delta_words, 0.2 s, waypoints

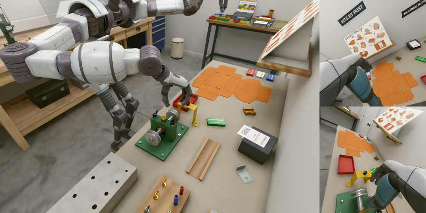R 72 482 635, 1 100 -1, 96 -1 30, 51, tips 22 21 153, 34 93 155, 9 93 155. L 293 194 1154, 0 100 -1, -91 0 42, 119, tips 22 14 152, 30 -130 154, 6 -130 154. Base. Camera 656, 0 63 78, 100 0 0

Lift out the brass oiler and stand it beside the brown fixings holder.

R left 21 down 1 near 22 tipaway 1 ccw 15 tipleft 1 close 10t500504500i500496500m500496500 L right 0 B500500500
